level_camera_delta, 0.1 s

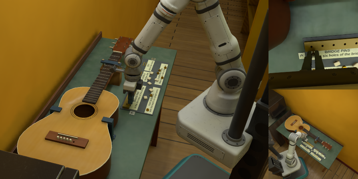R 31 905 1098, 0 100 -1, 24 1 97, 8. Base. Camera 940, 3 61 79, 100 -5 0

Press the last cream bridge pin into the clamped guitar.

R500500500500500500492 B500500500
